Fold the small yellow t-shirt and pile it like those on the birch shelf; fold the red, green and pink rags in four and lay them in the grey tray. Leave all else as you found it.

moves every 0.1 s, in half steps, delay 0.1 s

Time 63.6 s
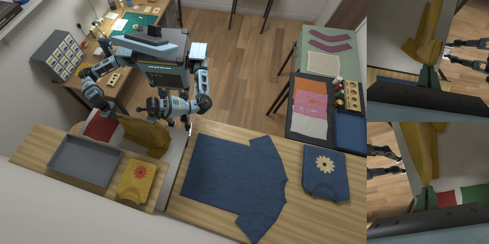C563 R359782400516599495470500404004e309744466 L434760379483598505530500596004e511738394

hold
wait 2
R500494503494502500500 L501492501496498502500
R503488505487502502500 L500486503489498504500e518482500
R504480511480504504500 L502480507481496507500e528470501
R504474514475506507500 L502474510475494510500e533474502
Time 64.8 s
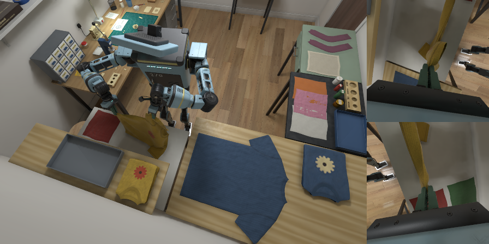C563 R360772405507592461466466413004e304740481 L435751382472592471520535592004e521731395

R502474513473504506500 L503472508476496509500
R502480510480504504500 L502480507481496507500
R502486504487502502500 L502488504488498505500
R501492501493502502500 L501494501
L500496500499500501500
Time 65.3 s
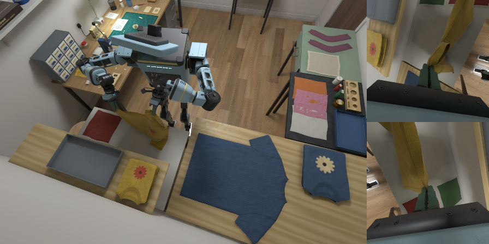C563 R361767407502583445464449422004e302738486 L436745384468583455515551585004e523729395

hold
hold
L500500500
hold
hold
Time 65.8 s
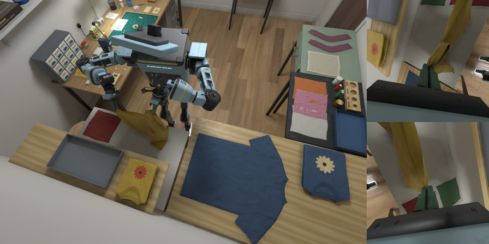C563 R361767407501583444464448422004e302738486 L436745384467583455515552584004e523729395

hold
hold
hold
hold
hold
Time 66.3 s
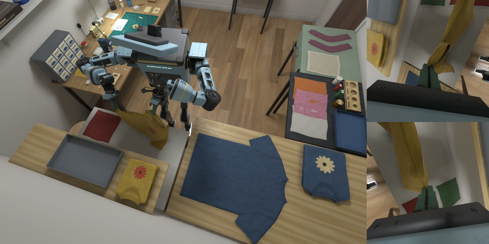C563 R361767407501583444464448422004e302738486 L436745384467583455515552584004e523729396

hold
hold
hold
hold
hold
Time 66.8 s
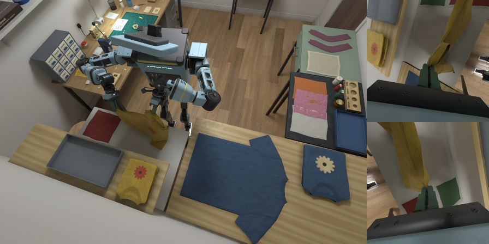C563 R361767407501583444464448422004e302738486 L436745384467583455515552584004e523729396

R502494507504498498500 L502494507503500500500
R505486515507498495500 L505486515507502501500
R507474525511496494500 L509474524513504501500
R511468533515496492500 L512468532517506502500
R512464537516494490500 L514464539520506502500
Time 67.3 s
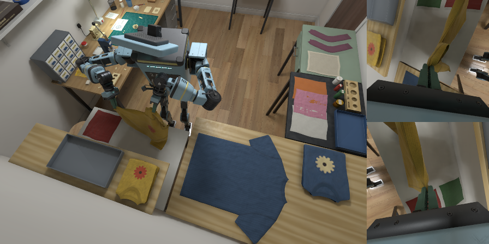C563 R362763411506586449464454419004e302737487 L437741388466586461516546587004e524728396

R514462539518494489500 L515462540523506501500
R512460540519494490500 L514460539523506501500e510468504
R514460542519494490500 L514460539523506501500e517458507
R514460542519494490500 L515460540523506501500e513468506
R514460542521494489500 L514458542523508501500e506480505
